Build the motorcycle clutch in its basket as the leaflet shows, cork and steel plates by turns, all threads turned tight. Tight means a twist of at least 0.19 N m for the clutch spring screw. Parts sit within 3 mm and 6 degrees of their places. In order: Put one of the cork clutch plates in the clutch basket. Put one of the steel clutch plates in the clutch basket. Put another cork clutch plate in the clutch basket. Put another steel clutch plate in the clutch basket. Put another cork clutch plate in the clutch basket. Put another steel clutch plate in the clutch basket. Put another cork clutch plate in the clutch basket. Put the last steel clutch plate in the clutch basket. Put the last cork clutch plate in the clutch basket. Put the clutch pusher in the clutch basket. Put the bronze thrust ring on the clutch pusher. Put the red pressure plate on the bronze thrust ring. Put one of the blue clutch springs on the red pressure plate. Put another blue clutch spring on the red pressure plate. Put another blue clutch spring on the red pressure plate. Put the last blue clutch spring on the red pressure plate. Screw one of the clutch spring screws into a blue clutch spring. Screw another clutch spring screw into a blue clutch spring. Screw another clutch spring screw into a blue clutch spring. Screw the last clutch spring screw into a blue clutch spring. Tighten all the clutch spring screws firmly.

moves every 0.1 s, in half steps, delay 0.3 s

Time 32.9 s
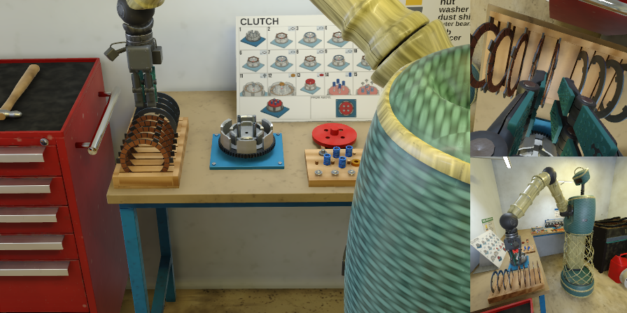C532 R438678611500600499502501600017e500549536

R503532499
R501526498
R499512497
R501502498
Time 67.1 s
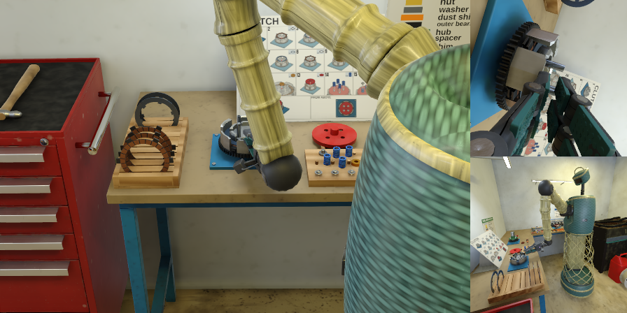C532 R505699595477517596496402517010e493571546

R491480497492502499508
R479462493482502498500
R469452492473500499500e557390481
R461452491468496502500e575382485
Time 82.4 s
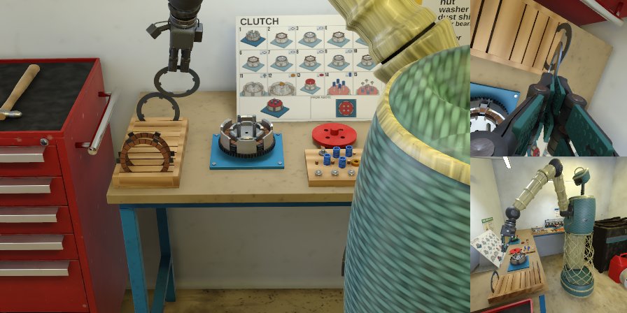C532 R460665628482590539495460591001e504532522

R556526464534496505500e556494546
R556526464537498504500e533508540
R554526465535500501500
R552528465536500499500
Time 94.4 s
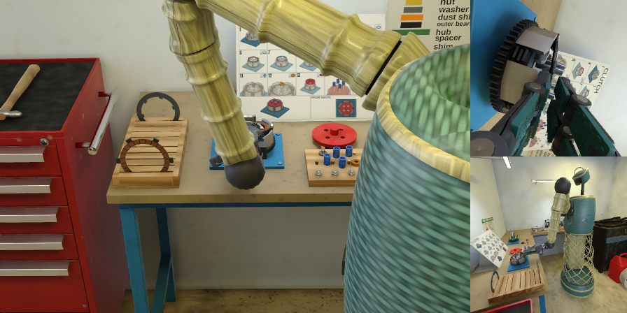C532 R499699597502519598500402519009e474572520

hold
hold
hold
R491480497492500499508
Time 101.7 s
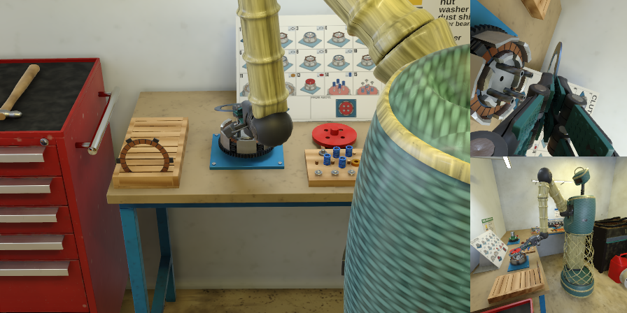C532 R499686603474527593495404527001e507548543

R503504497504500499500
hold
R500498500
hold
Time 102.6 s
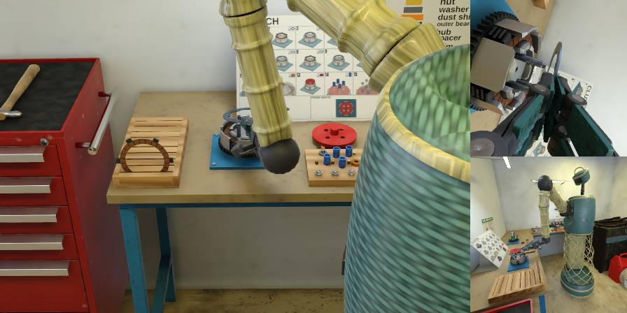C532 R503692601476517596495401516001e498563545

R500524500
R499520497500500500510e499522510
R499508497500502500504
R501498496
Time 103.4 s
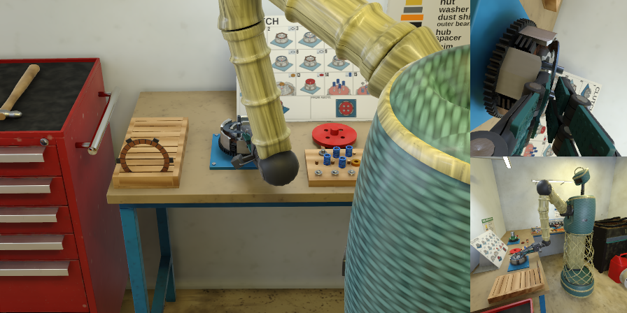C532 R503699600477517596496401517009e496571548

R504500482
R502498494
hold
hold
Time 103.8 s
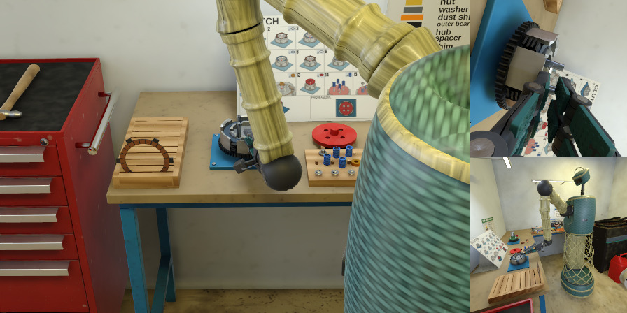C532 R505699594477517596496401517010e495571547

R491482497492500499508
R479464493482502498500e536416487
R470452490473500499500
R462452487468496502500
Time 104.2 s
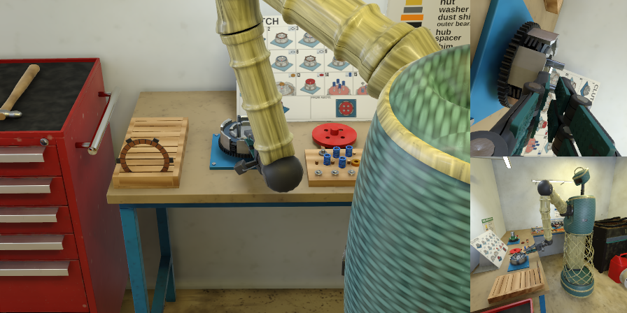C532 R505699594477517596496402517010e494571547

R451462488466492506500
R446476491468488508500e580422501
R444484490467484510500
R446484491466484512500
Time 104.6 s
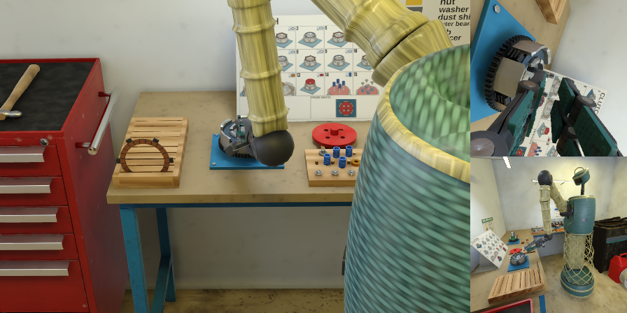C532 R498690592476535591495406534018e505550543

R447482489468484513500
R443482487467484510500
R439484488466488508500e575470516
R436484489465492505500
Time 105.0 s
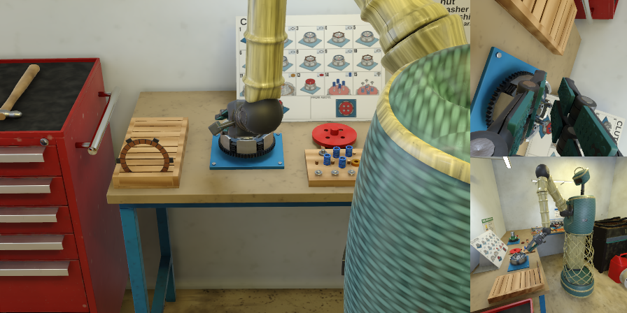C532 R488686590466551579497416554018e522535544

R436484489463494498500
R435484487464498494500
R437484485466504489500
R441486487468506483500
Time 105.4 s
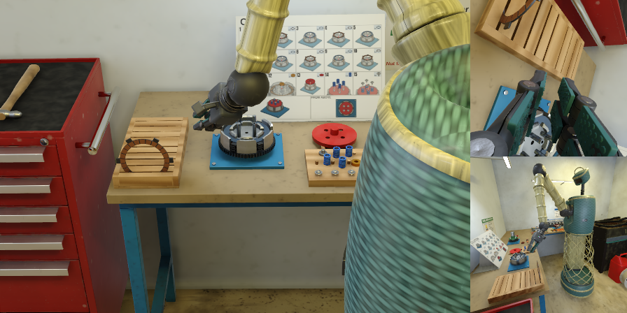C532 R473682588455568558496434575018e537529546

R445488488470508482500
R449490489472510478500
R453490491474510477500
R451490488474510477500
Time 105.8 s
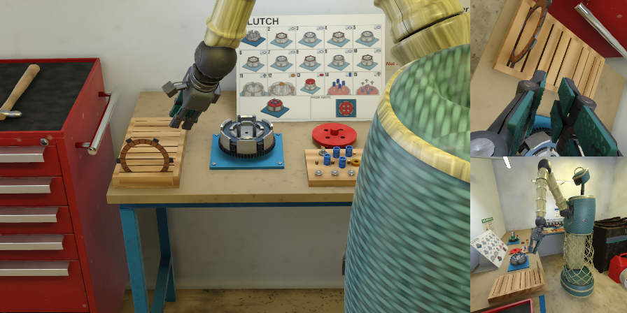C532 R460679585462584539492456589018e527523533

R453492489475512475500
R455494489477512475500
R459504491476510477500e428560463
R466514493477508482500
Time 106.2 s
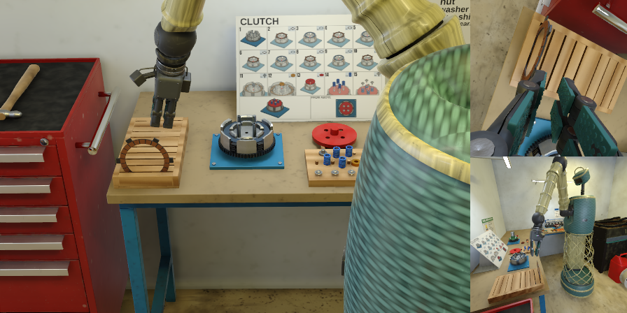C532 R449677583480595522494476597018e502526510

R480528496483506488500
R494536498489504494500
R501524498
hold
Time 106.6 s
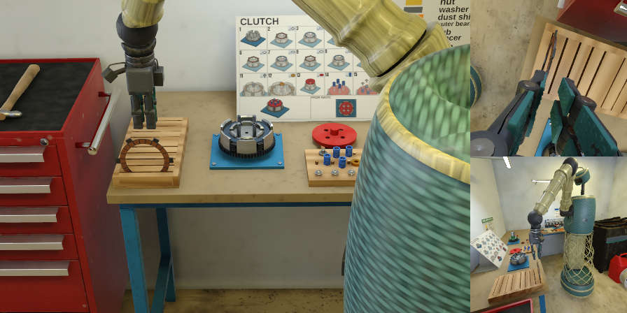C532 R440678581498600505499495600018e486539501

hold
R501500498
hold
hold
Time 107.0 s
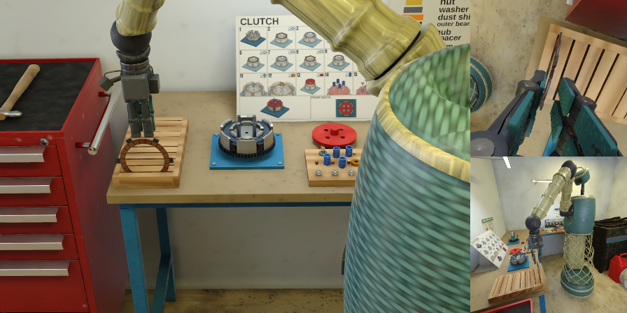C532 R439683581501600500501500600018e483544504

hold
R500500500
hold
hold
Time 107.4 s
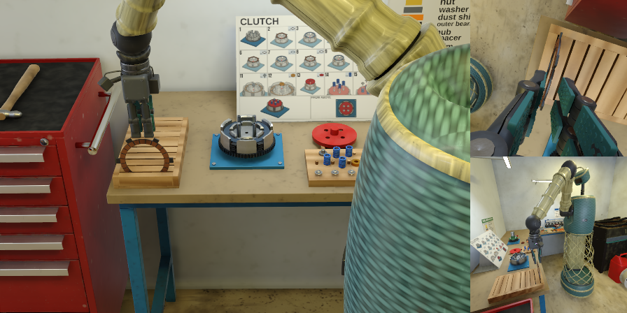C532 R439683581500600500501500600018e483544504

hold
hold
R497512497
R492528497
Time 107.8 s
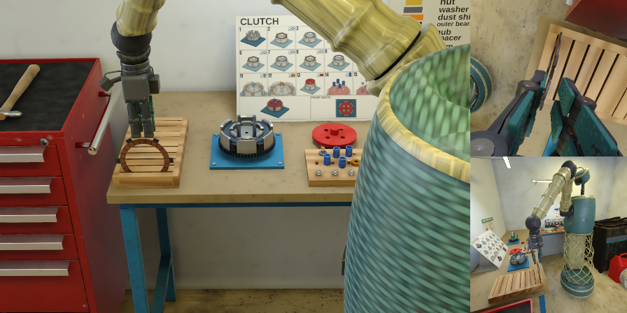C532 R439683581500600500501500600018e483544504

R494534498
R498528499
R501514498
R501502498
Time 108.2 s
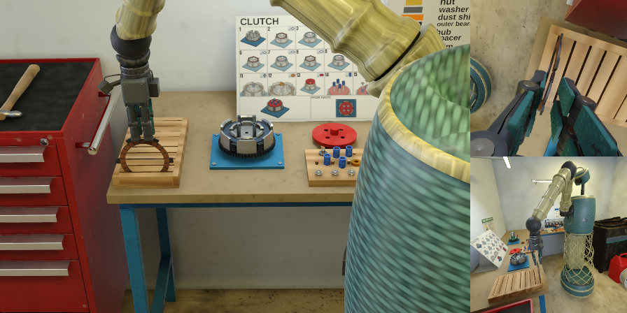C532 R438686581500600500501500600018e482546505

hold
R500500500500500500482
R500500500
hold
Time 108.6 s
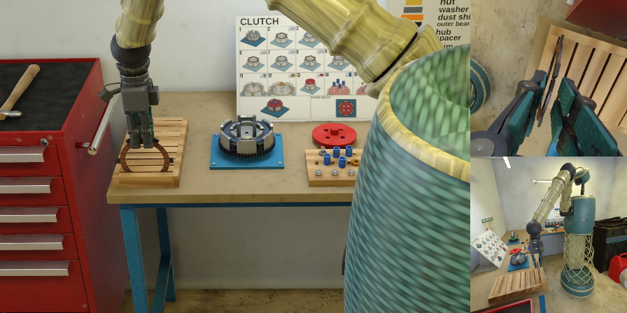C532 R438690581500600500501500600018e481548507

hold
hold
hold
R500484500e501492490
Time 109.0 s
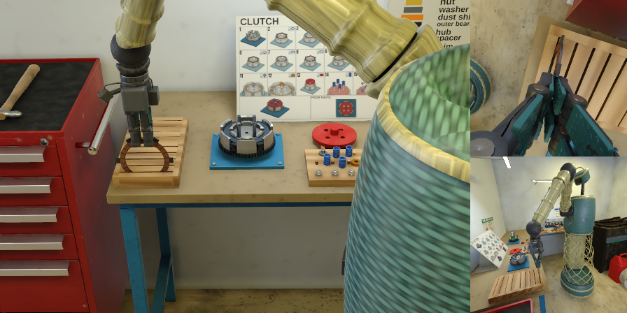C532 R438690581500600500501500600003e481548507

R500460500e508478482
R506434496503498503500e520458473
R516418489510498508500
R527416484517498512500
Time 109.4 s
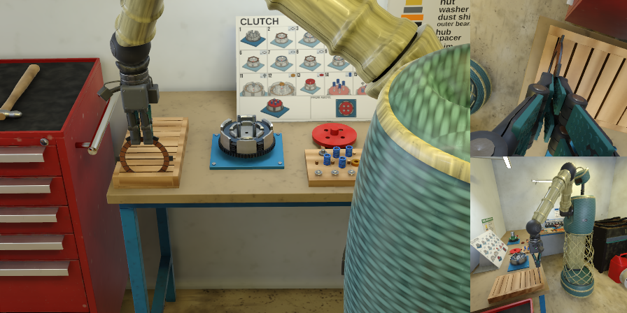C532 R438688581500600500501500600003e481547506

R537430478525498515500
R546446477528498518500
R549458480529496520500
R553472492529494520500
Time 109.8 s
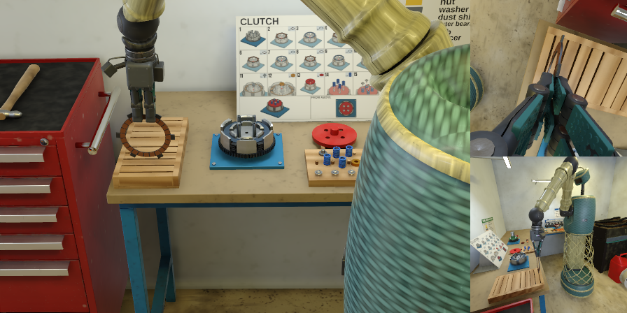C532 R442671579493599510500490599003e489534498

R559494507530494518500
R564512517530492516500
R566522524530490516500e606480619
R565524526530492516500e596500623
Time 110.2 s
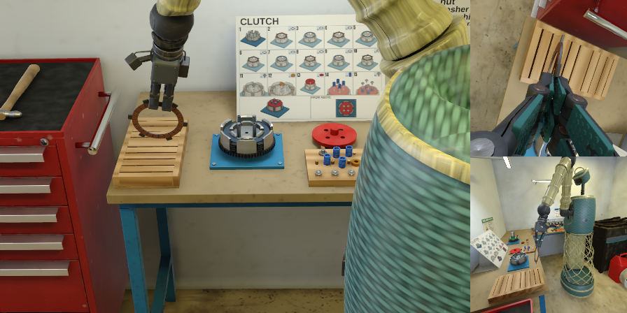C532 R453663576477592531500468595003e505517493

R565526526533494515500e572516608
R563526525535496509500e533528578
R556526527537502504500
R550526527536508499500
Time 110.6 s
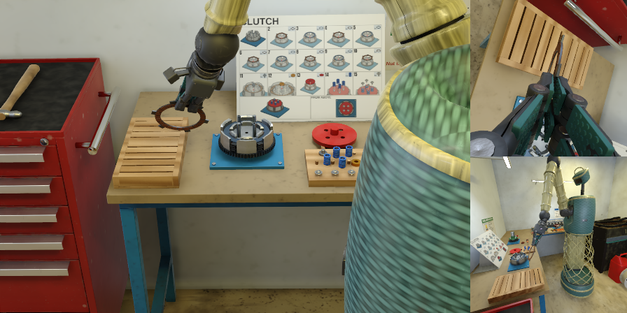C532 R466667580465581547499449586003e526513516

R544524527535510495500
R539522528533514490500e399550473
R534522526532518487500e390558463
R530522525532520485500e387566458
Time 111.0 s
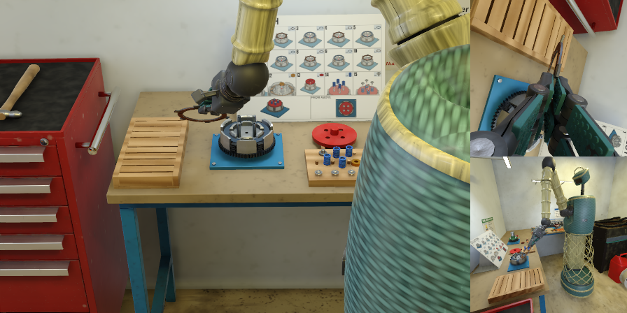C532 R480674587463562569502426568003e526520528

R528520524532520485500
R528524524532520487500
R532532525531520489500
R534538524530520491500
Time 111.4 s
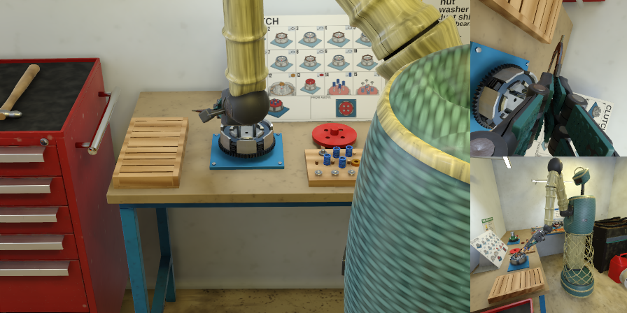C532 R487679593478546586502412548003e504532522

R532540523527520494500e435602504
R527536520523516495500
R523528514518512496500
R515518507511508497500
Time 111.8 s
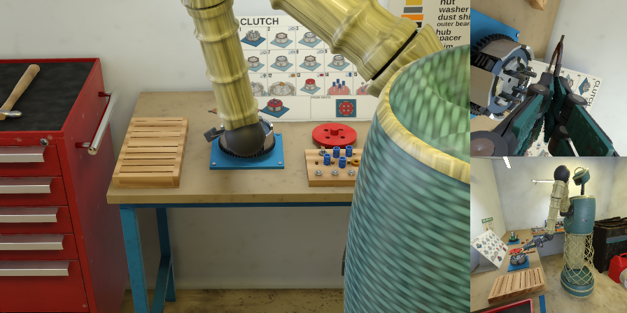C532 R495686598494527596501404527003e484551517

hold
hold
hold
hold
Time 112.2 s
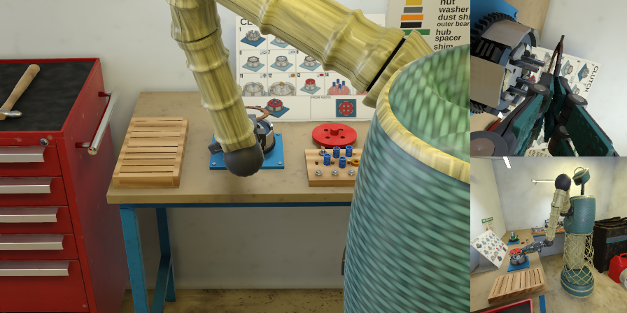C532 R499692601502516599500401516003e476566518

R498500499502500501500
hold
R499498497
hold
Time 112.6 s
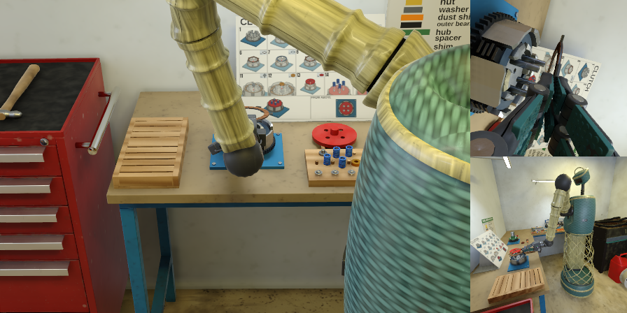C532 R499692601502516599500401516003e476566518

hold
hold
R503510497498500499500
R504520495
R503524497498498499500
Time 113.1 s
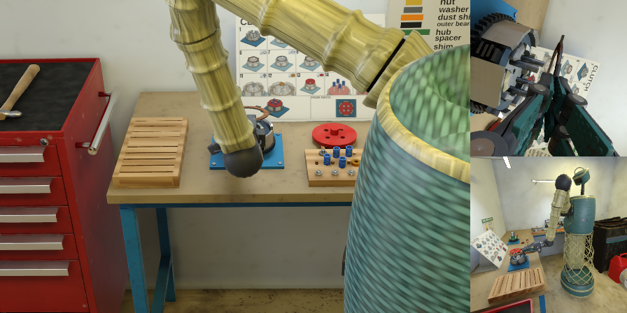C532 R499692601502516599500401516003e476567518

R501524498496498499500
R500524500496500501500
R500522500497500501510
R501510498500500500504
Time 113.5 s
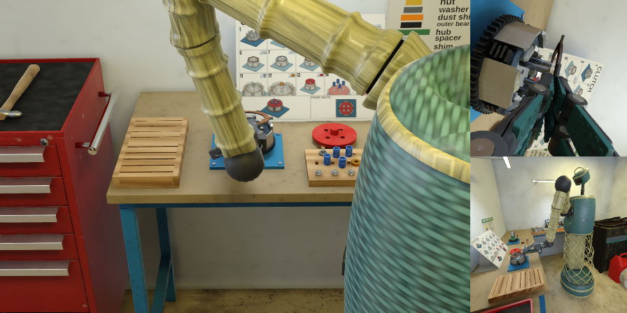C532 R499695600502517599500401517003e475570519

R501498496
R500498487
R500498475
R500498468e497494491
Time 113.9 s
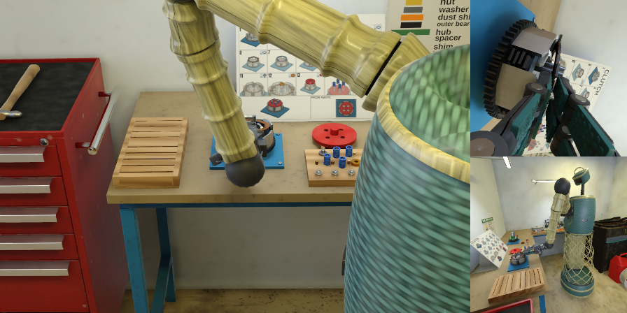C532 R499699600501519598500402519009e474573520

R500498468
R500500481
R500500494
hold
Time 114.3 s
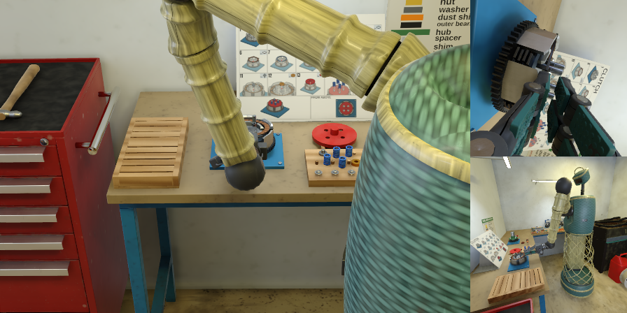C532 R499699596501519598500402519010e474572518

hold
R505482497491502501500
R512466496482504503519
R519454494473504506500
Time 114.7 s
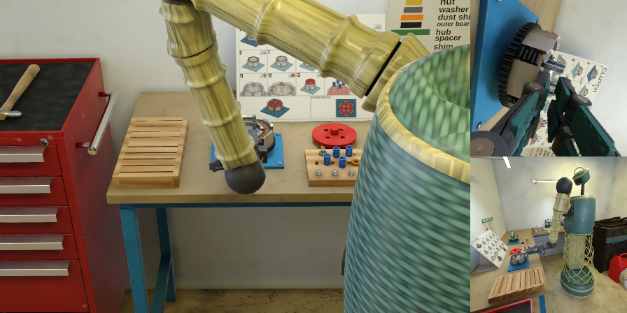C532 R499699593501519598500402519010e473572517

R525452494468504506500
R534462501466502508500
R540476507465502510500e610406549
R543486510465500511500
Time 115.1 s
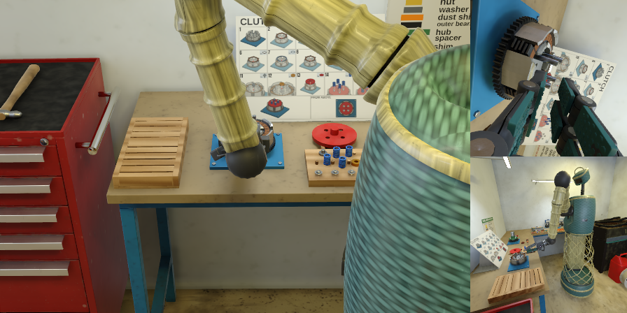C532 R501693593503531595502405530027e481558519

R545490511465500511500
R543490510465500511500
R542490508467500510500
R545492511465500509500
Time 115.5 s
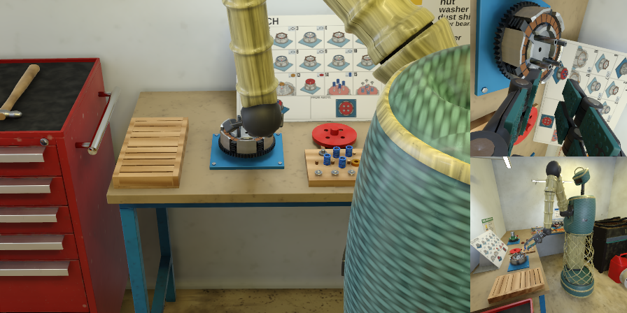C532 R510687594501554584509416554029e505536528

R547496511465502509500e613460527
R547498511464504507500e593470518
R547502511465504503500e568478510
R547504511466506501500
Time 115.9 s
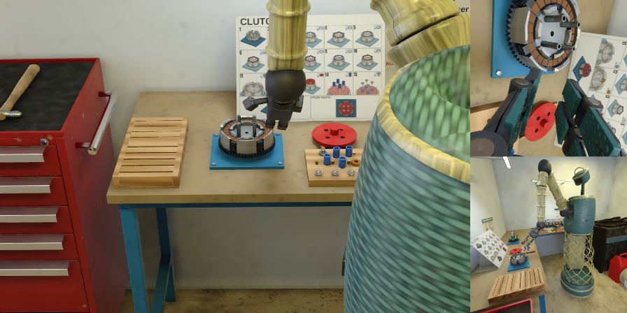C532 R519685596496574567515434574029e531524537

R549508512464508501500
R549510512465508499500
R549514512465508497500
R549516512465508497500
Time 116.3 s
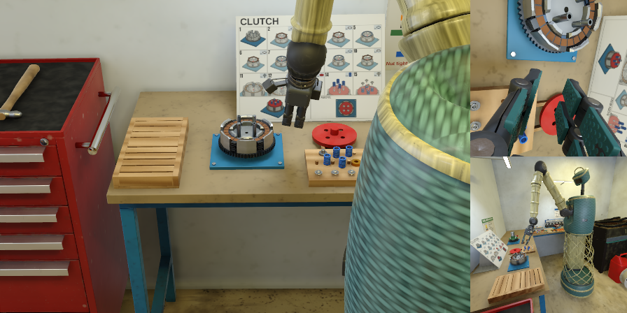C532 R530686599495589545519457588029e547519541

R547520511466508495500
R539538509470508496500
R528554505477506499500
R516556503485504499500e491548546
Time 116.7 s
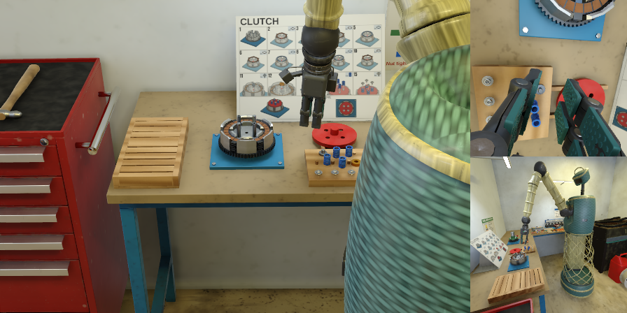C532 R541689602498598520524481595029e545522543

R506544500492502499500
R499522497
hold
hold
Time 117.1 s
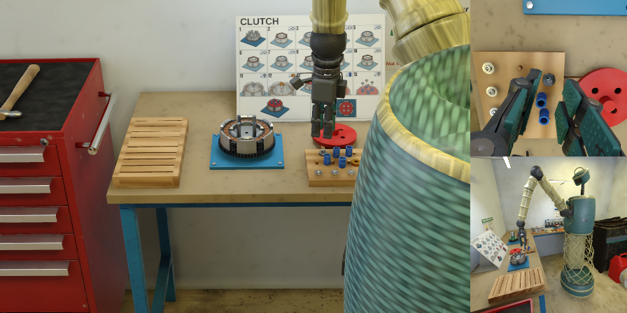C532 R548699604500600501528499596029e542532552

hold
hold
hold
R500502500
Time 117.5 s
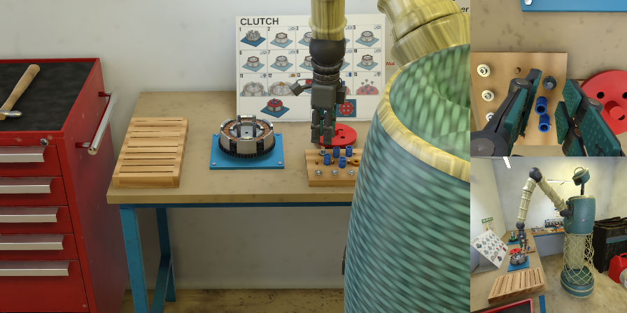C532 R548702604500600500529500596029e541535554

R500500500
hold
hold
hold
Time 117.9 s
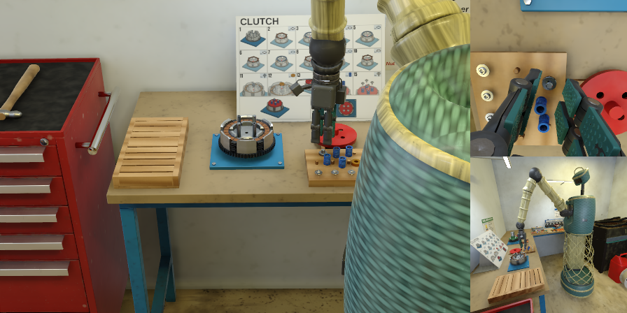C532 R548703604500600500529500596029e541535555

R502514501500504500500
R504530499500506500500
R504536501500504500500
R502534501
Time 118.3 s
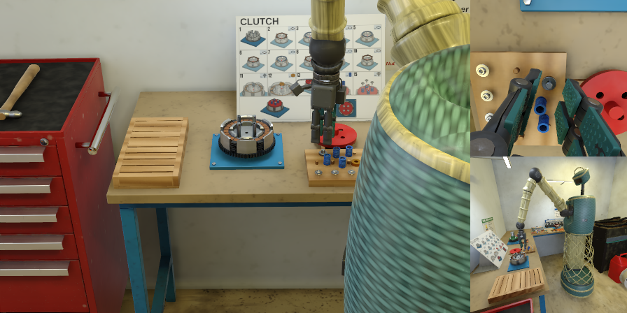C532 R548703604500600500529500596029e541535555

R501530498
R501526496
R499514497
hold
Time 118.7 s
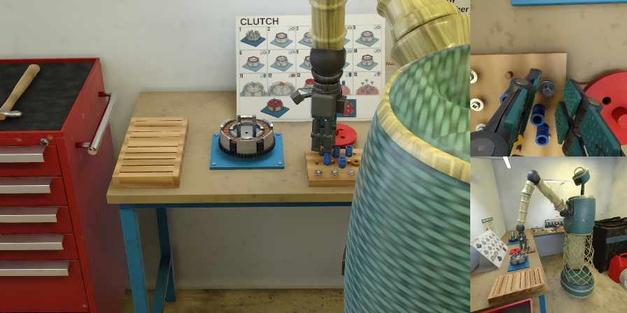C532 R549710605500600500532500595029e542540560

hold
R501502498500500500471
hold
hold
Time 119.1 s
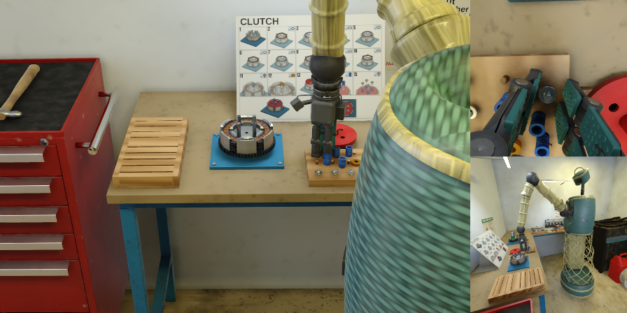C532 R549713604500600500531500595029e543543562

hold
R500496500
R500476500
R498450499500502500500
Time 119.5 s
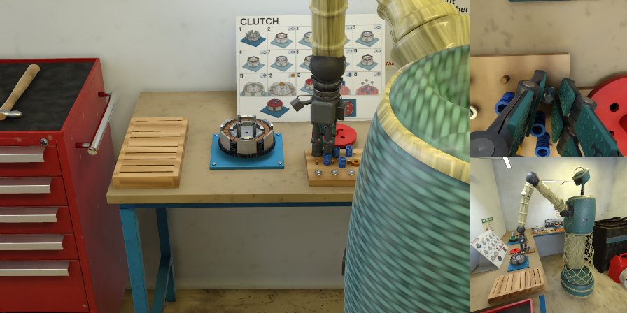C532 R549714604500600500531500595018e543543562

R489426503503506499500e471452448
R475414504503510499500e456450435
R458410505500514500500e444456429
R448414510498518499500e435466430
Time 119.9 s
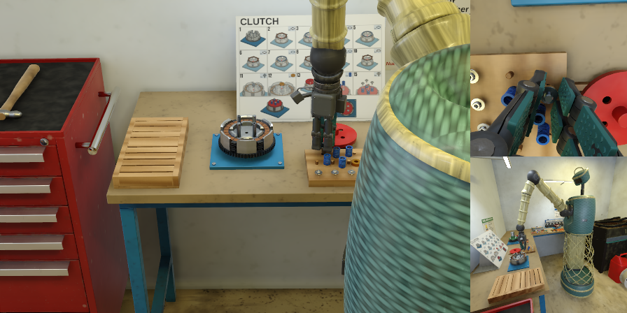C532 R548707605500600500533500594018e543539559

R431434517498522499500e424486437
R415458522500524500500
R403478525500524500500
R401492524500524500500
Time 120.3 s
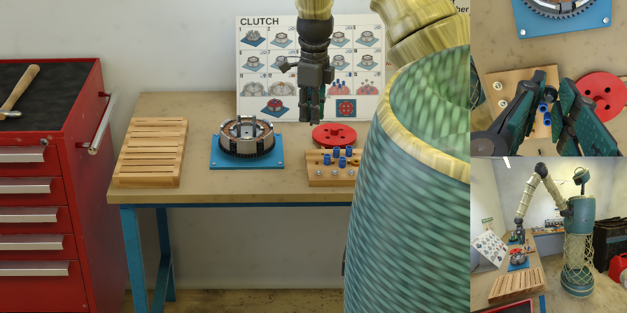C532 R539688606500600500544500590018e531529544

R404500523500524500500e422540474
R406500522502524501500e429542474
R416502518502520501500e444538479
R432506515499516502500e458534488
